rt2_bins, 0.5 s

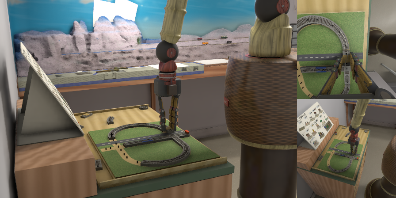R 459 119 56, 0 0 -100, -95 -30 0, 23. Base. Camera 595 1295 468, -5 -97 -25, -100 6 -3

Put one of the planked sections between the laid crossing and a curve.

0 129 129 126 128 128 128 229 128 128 128
